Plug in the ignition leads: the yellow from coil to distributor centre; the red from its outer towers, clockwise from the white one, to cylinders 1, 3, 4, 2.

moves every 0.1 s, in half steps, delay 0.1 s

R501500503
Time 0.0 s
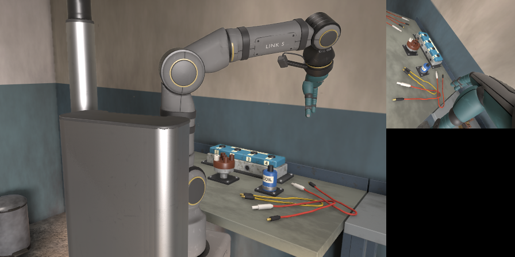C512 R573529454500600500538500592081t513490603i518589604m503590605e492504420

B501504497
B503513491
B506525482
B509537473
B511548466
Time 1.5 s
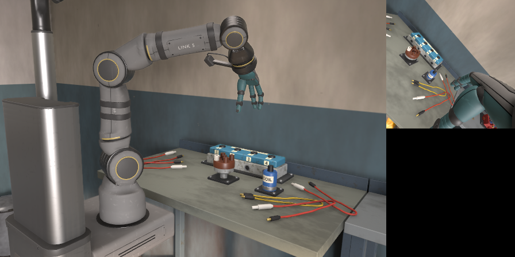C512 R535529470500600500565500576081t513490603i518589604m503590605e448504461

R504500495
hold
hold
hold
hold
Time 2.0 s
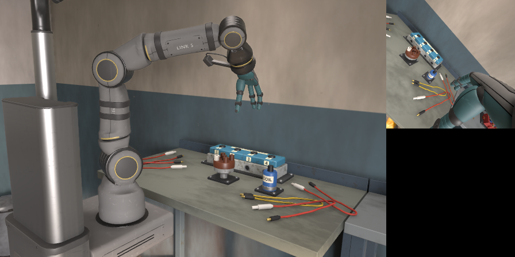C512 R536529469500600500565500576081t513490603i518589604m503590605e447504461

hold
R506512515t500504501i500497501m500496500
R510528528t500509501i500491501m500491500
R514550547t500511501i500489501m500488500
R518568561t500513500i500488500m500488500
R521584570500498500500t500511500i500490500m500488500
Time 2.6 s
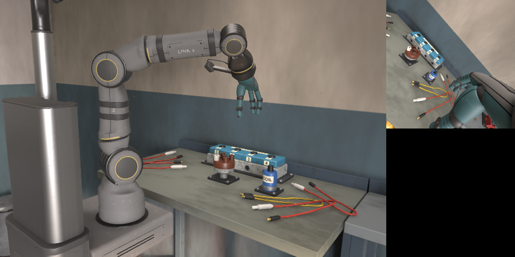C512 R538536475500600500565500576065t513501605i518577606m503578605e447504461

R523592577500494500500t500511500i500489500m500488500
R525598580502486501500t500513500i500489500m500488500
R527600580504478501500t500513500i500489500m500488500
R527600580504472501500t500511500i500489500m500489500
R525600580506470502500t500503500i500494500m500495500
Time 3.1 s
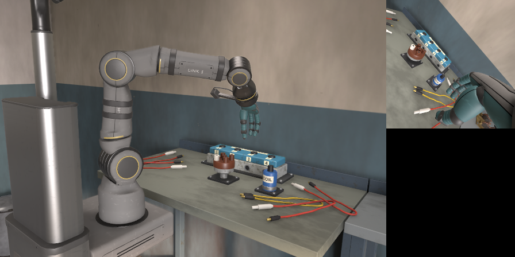C512 R542556491499600501556500583030t513518605i518561606m503561605e453504465

R525600580506470502500t500503500i500495500m500496500
R525602578504472501500t500502499i500497499
R525602578504472501500t501513497i500491498m500495499
R523602577504470501500t500502500i500498500m500499500
R524602575506470502500t501509498i500494499m500497499
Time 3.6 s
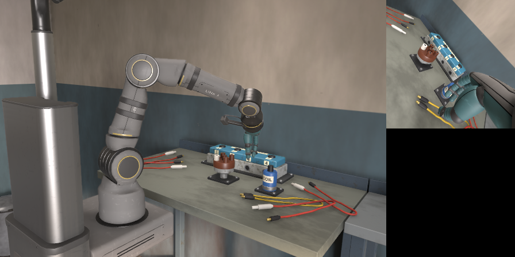C512 R548580509497600504535498594016t513526604i518553605m504555605e468507476

R523604573506470502500t499496501i500504501m500502500
R519602563504474501500
R515596551504476501500
R508582532504482501500t500497501
R505564518502488501500
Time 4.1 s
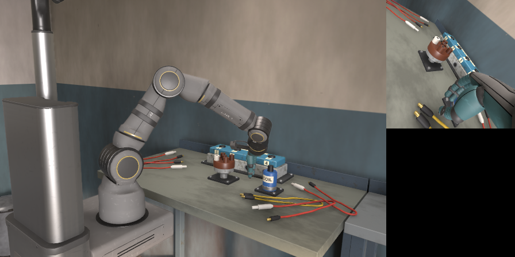C512 R551598520494600506519496598021t513523604i518556605m503557605e483516485

R502540507
hold
R500506500
hold
hold
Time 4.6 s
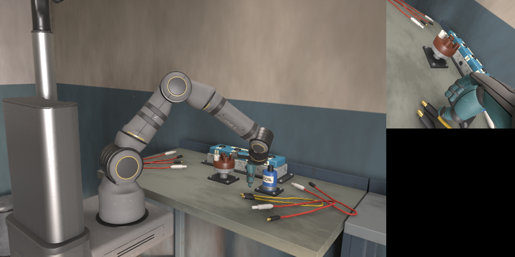C512 R551603521494600506516495599022t513522605i518556605m503557605e486518486

hold
R500506500
R500514500
R500524500502500501500
R499532502
R499536502
R499536502
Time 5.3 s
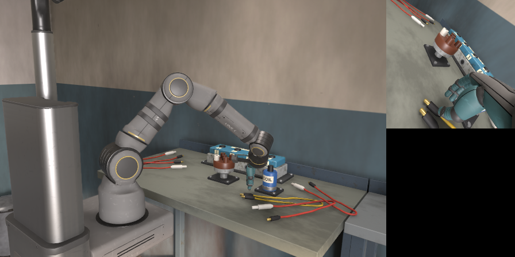C512 R551607521494600507516495598022t513522605i518556605m503557605e488520486

R499532502
R499524502
R499518502
R500512500
R500510494
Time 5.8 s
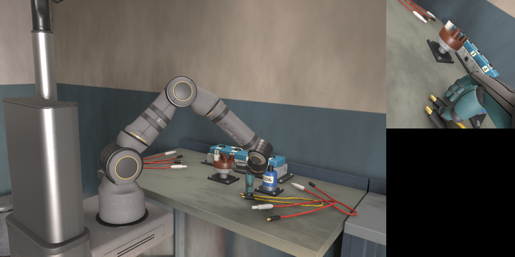C512 R551613522494600507516494598021t513523604i518556605m503557605e489521487

R497508489
R497508482
R496508480t499496501
Rt499493501
Rt499489502
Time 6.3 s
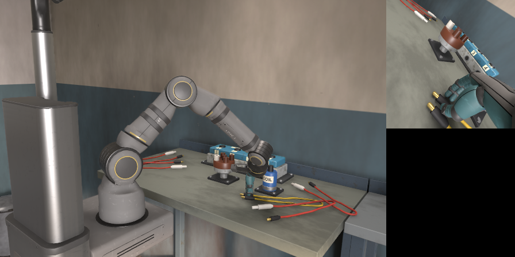C512 R550613519494600507516494598013t513531602i518556605m503557605e489521486

R500508500t499486502
R501508509t499492503i500497500m500498500
Rt500496502i500495500m500496500
Rt500496502i500495500m500496500
Rt500493501i500494500m500495500
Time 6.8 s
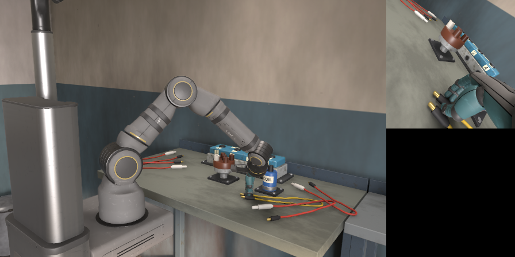C512 R550613520494600506517495598011t513530603i518553606m503555605e490521486

Ri500494500m500495500
Ri500499499m500495500
R500508500i500500499m500495500
Rt500498501i500496499m500500499
Rt501505499i499491498m500498499
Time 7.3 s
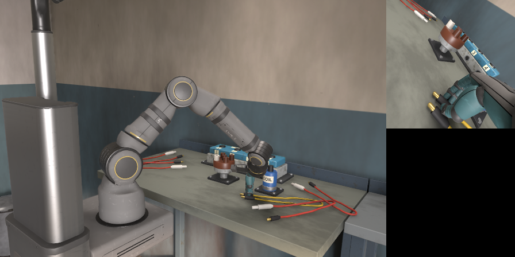C512 R550613520494600507516494598009t513528603i518550605m503549606e490522486

Rt501511497i499487496m500496498
Rt501513496i499487495m500495498
hold
hold
R501486498
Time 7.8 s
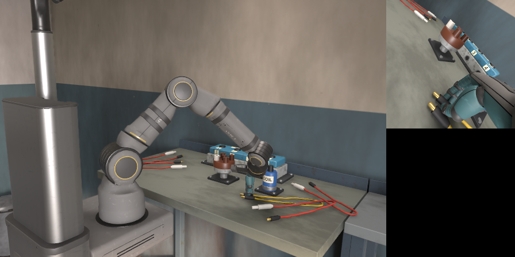C512 R550613520494600507516494598007t513529603i517548605m503549605e490522486

R501462498
R503428499
R504402501499498497500t502514495i499488496m501495498
R506388506497500491500
R508390509495500482500
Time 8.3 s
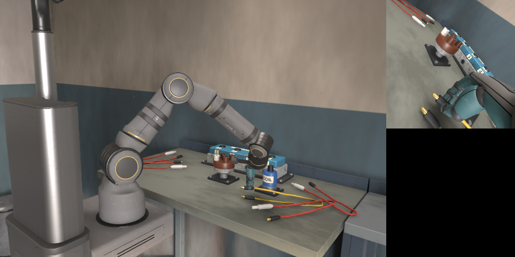C512 R551602520495600506516495599007t512529603i517547605m504549605e484516484

R505408512493502470500
R503428511489504463500
R502442513487506456500
R504448514486506453500
R507452517486504453500
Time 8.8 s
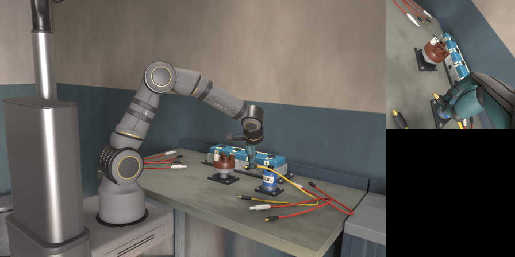C512 R553585522518598499518497598006t512529603i517547606m504548605e470509480

R508456520486504453500
R513460525486504453500
R516466528486506453500
R520476534486506453500
R526486538486506453500t503516495i500488495m499497499
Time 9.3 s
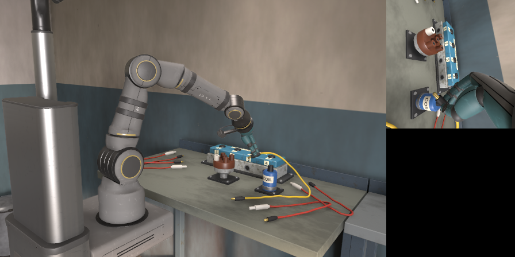C512 R556576527550586489521501598006t512529603i517547606m504548605e462506477

R527496540486504453500
R529504541486504453500
R527512540486504453500
R527520538486504453500
R525528533486506451500
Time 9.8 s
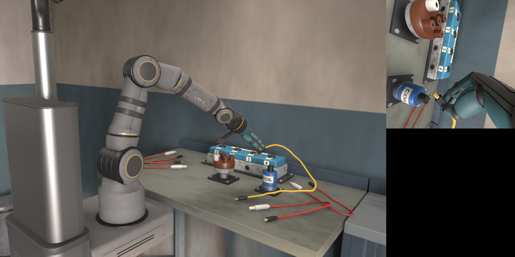C512 R562575534574564479525503597006t512529604i518547606m503548605e463507484

R525536527486506451500
R525540519486506453500e530530558
R530540510486504453500
R535538501486506453500
R537534495486504453500
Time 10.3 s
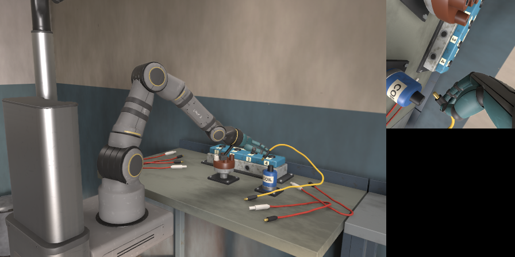C512 R569583539591530470531504595006t512529604i518547606m503548605e469514497

R539532491485506455500
R537528489488504460500
R536524486491504470500
R532520487494502479500
R522512490
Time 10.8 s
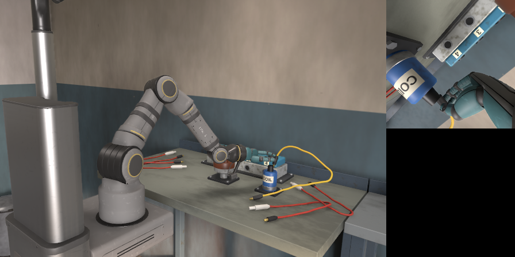C512 R577588536594503466534503594006t513529604i518547606m503548605e476524507

R512506495
hold
Rt502515494m501498500
hold
hold
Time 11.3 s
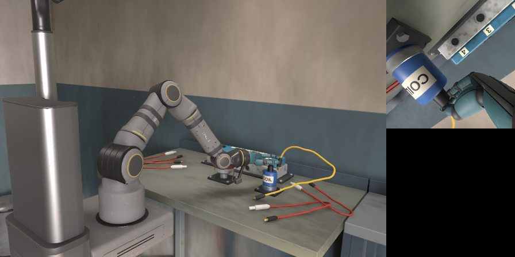C512 R578588536594501465534502594006t513529604i518547606m503548605e477526508

hold
hold
Rt502510496i499490496m500499499
hold
hold
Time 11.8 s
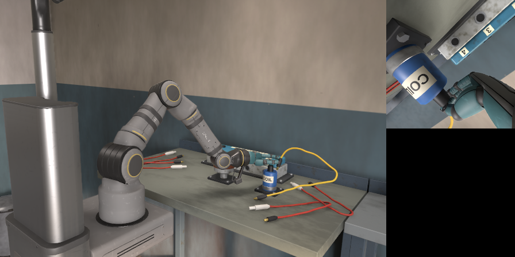C512 R578588536594501465534502594006t512529603i517547606m504548605e477526508

hold
hold
hold
hold
hold
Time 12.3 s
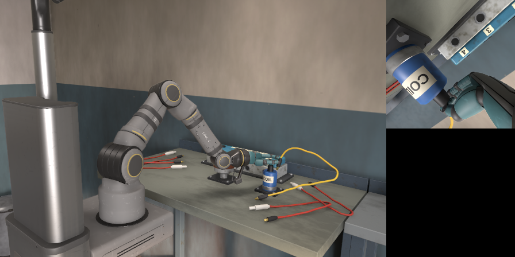C512 R578588536594501465534502594006t513529603i517547606m504548605e477526508

hold
hold
Rm499500500
hold
hold
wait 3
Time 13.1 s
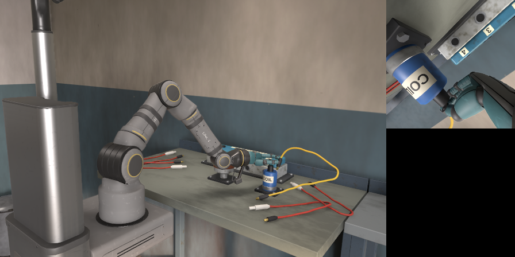C512 R578588536594501465534502594006t512529603i517547606m503548605e477526508

hold
hold
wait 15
Rm501501500
hold
Rt501510497m501496498
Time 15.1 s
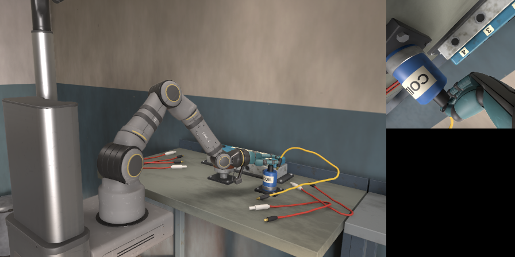C512 R578588536594501465534502594007t512529603i517547606m503549605e477526508

hold
hold
R500488500499500496500m500499500
R496476499499500491500
R489468496498500487500t502512496i500489496
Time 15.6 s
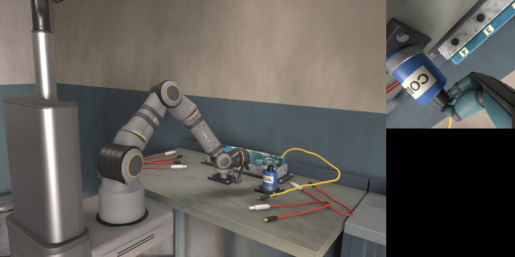C512 R578587536594500466534502594006t512528604i517546606m504546604e476525508

R480470496499500483500
R472478495500500481500
R466488495499500479500
R468496496500500481500
R474500496499500485500
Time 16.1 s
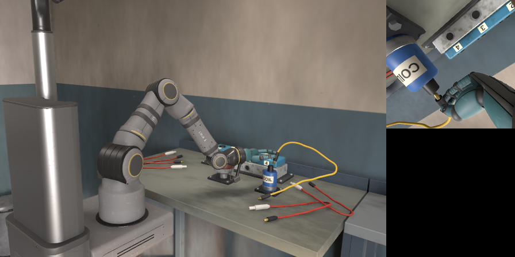C512 R572582535593487466534498594005t512529603i519546606m504547605e474525509

hold
R494500498
hold
hold
Rt504512496
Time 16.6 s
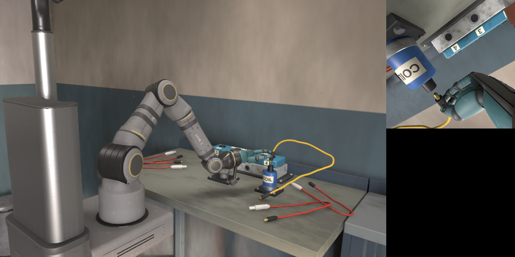C512 R571582535592483466534497594005t512529603i519546606m504547605e474525510

R502500501
R505502504
R511506506
R511508506t503510497i498491496m500500501
R506510502t503507498i499493497m500499500
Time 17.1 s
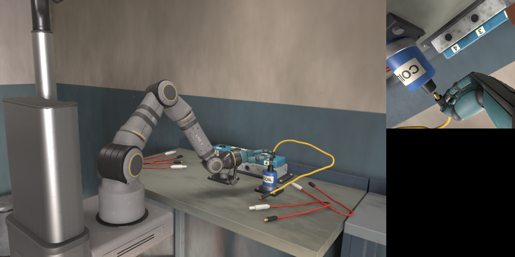C512 R572583536592483466534497594005t512529604i518546606m504547605e474526510

R502510501t503508498i499492497
R500510500t503510497i499491496m500498498
R500508500t502507498i499492497m500499499
R498510499t503508498
R498510499t503511497i499491497
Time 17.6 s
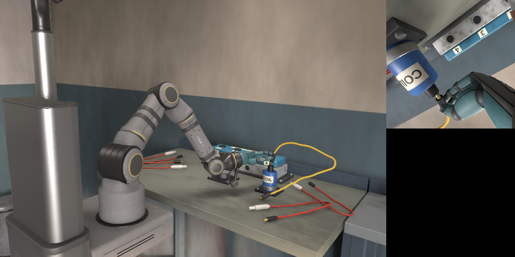C512 R572585536592483466534497594006t512528604i518546606m504546604e475528511

R498512499t504513496i499490496m500498499
Rt504514495i499489495
Rt505516494i499487495
Rt506517494m500497499
Ri499486495
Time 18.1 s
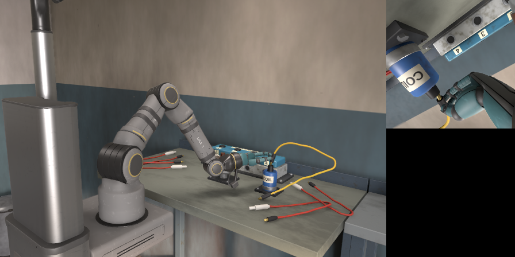C512 R572585536592483466534497594004t511529604i518546606m503546604e475528512

Ri499486494
Rt507516494
R498506499
R499500497
R499496497
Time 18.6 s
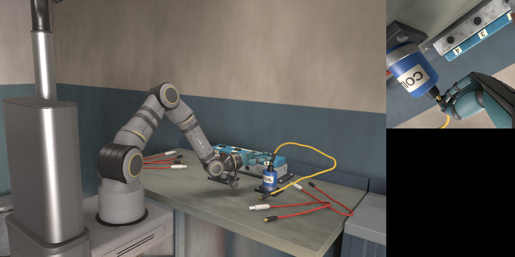C512 R572585536592483466534497594004t511529604i519546606m503546605e475528511

R501494496
R502496494
hold
Rt504511496i498489495m500501500
R501498498t503506498i498492497m500502501
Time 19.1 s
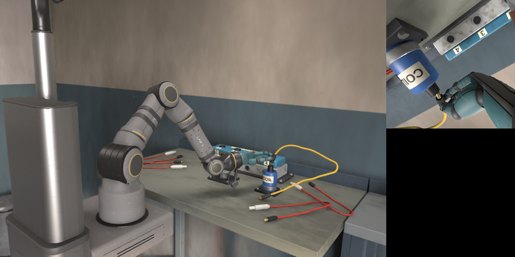C512 R572584535592483466534497594003t513530604i519546606m503543603e475527511

hold
hold
hold
hold
hold
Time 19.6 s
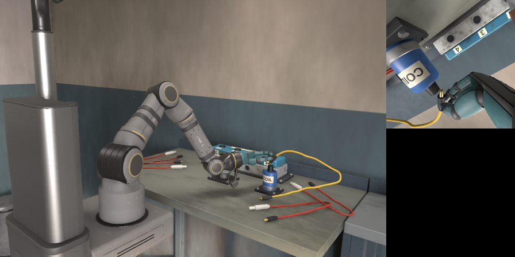C512 R572584535592483466534497594005t515528604i518546606m503545604e475527511

hold
hold
hold
Rt500507498
hold
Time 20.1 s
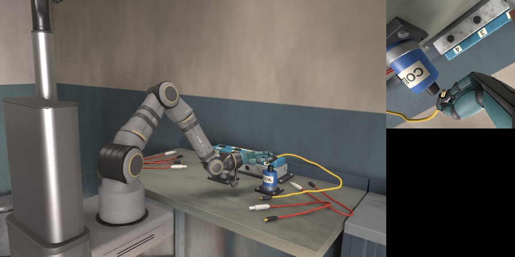C512 R572584535592483466534497594005t515528604i518546606m503545604e475527511

hold
Rt499506499m500499500
Rt499504499i500496499
Rt498498502i500500501m500498501
Rt499501501m500497501
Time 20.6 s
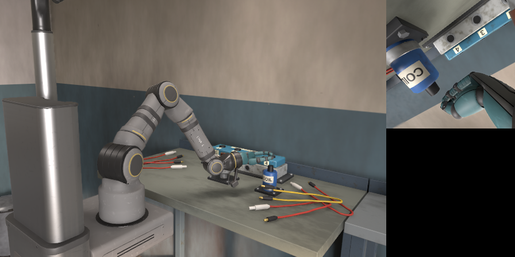C512 R572584535592483466534497594000t514532603i518541605m503544604e475527511

Rt499502501
Rt500505500
R497500501
R481498506501500504500t501507498i500495498m500498499
R474496510t501510496i499493497m500497498
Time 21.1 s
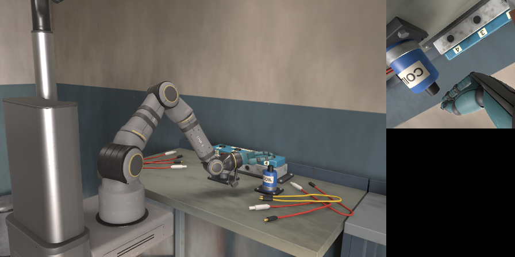C512 R571584535592483466534497594000t513534605i518543606m503542605e474527510

R479496508501500504500t500504499i500497499m500499500
Rt500503499m500499500
R497500501i500497499
hold
hold
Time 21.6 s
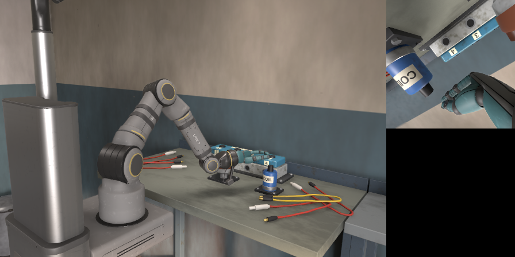C512 R568584536593485466534498594000t512534605i518542605m503541605e472525510

hold
R488498505502500507500t501503499i499498499m500501500
R472496510503498516500t500497500i500504501m500507501
R457492515506498527500t500489500i501515502m500517502
R448490519506498533500t500485500i500512499m500517500
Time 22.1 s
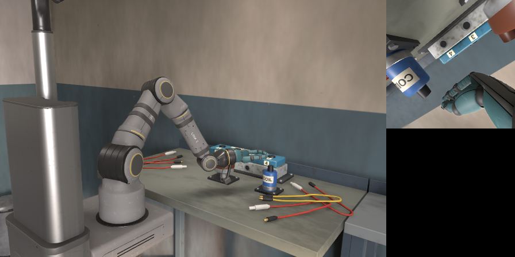C512 R563583538594495466534499594008t512529605i518549607m503550607e470521507

R441488521508496540500i500514499m500513499
R436488523509496545500i499508499
R432488522509496549500i500505500
R433490518509496549500
R439492506511496550500
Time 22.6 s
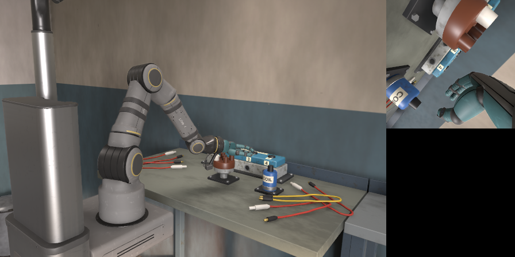C512 R551582542592524469531504595028t512519604i518559605m503560605e461510494

R451496488511496550500
R481498469511496550500
R510502451509496549500
R536504442509496549500
R549504440509496549500
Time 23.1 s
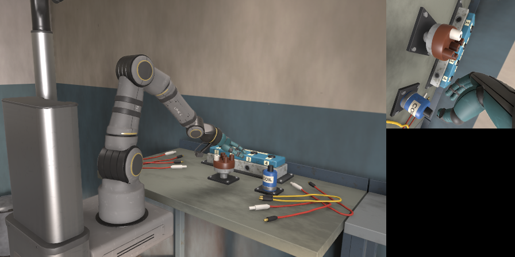C512 R547583536578557474527507596028t512519604i518559605m503560605e458506481

R553504441511496550500
R555506442511496550500
R555506442509496549500
R555508440509496549500
R555510440509496549500
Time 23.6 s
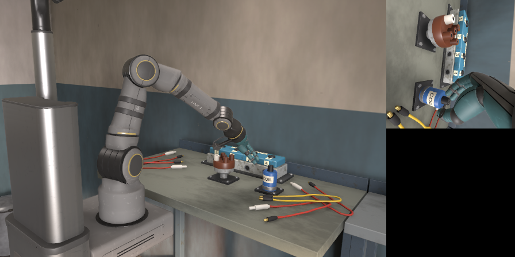C512 R558586523551584481520509597028t512519604i518559605m503560605e464507483

R555514442511496550500e574538543
R554518444511496550500
R553524448509496549500
R548534450509496549500
R541544457509496549500
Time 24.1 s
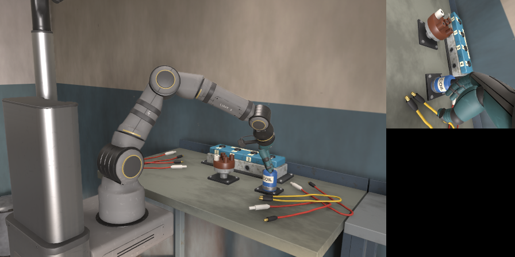C512 R568590513522597488515509598028t512519604i518559605m503560605e482518491

R531552468510496545500
R521556480510496541500
R512554489507496532500
R506548494504498520500
R503530499
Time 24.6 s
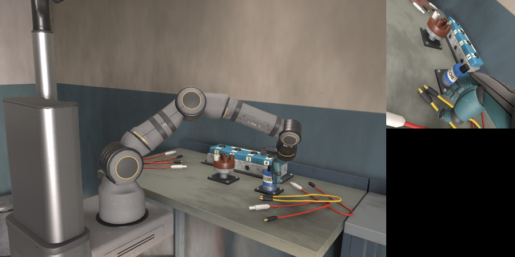C512 R571601508495600493510507599028t512519604i518559605m503560605e499532489

hold
R499504502
hold
R500500500
hold
R501508498504498501500
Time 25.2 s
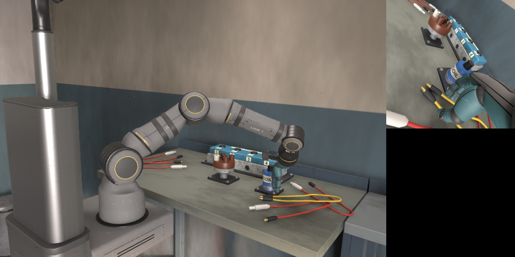C512 R571603508494600493510507599028t512519604i518559605m503560605e500534489

R503522499508496502500
R503536499511496506500
R503542499513494506500
R501542498515496505500t500502500i500498500m500498500
R501536498513496504500t501505499i500496499
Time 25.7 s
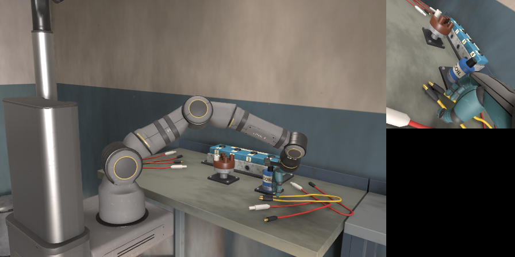C512 R572609508491600499507501600028t512519604i518559605m503560605e503538486

R499528497t500502500i500498500
R497520495504498501500t500503500i500498500
R492512491t501508498i500495499m500498499
R485506489t500499500i500499500m501500500
R478502489t500505499i500496499m500498500
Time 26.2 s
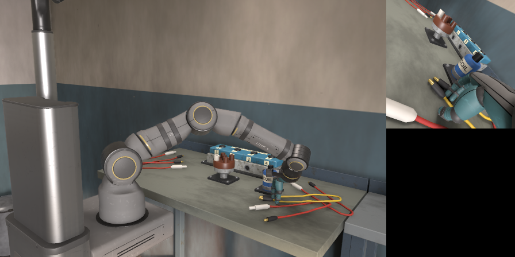C512 R571613507490599504506496600017t513526603i518554605m503557605e505540485

R473502491m500498500e488482511
R473502493
R476502496i500498500m500498500
R482500498t500495501i500504501m500500501
R488500498i500505502
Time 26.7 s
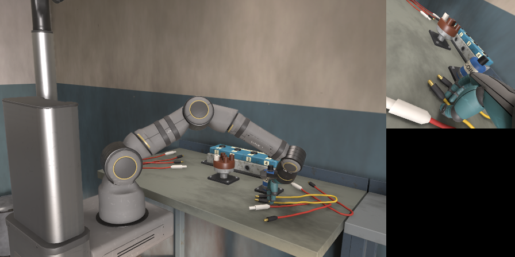C512 R566614506490599504506496600013t513528603i518552604m503555605e502536487

hold
Ri500501500m500501500
hold
hold
hold
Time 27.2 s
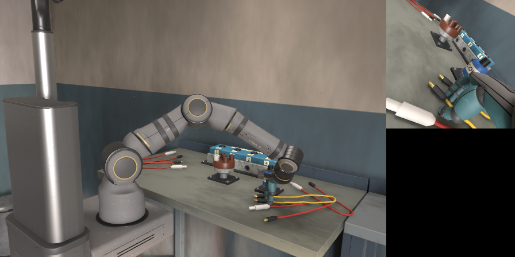C512 R565614506490599504506496600020t513523604i518556605m503555605e501535487

hold
R501500504499504502500t500498500i500502500m500503500
R498500508501510503500m500504500
R491500510501512503500t500497501m500504501
R480502508500512500500m500501500
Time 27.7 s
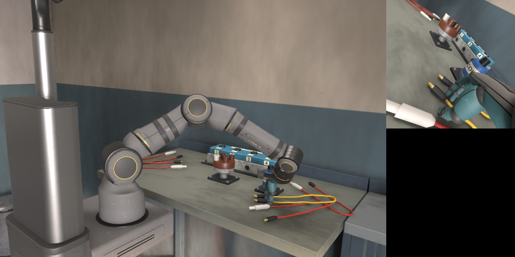C512 R565614506489599505509496600024t513522604i518557605m503558605e501534487

R475502507500508500500
R473504504m500499500
R480504502
hold
hold
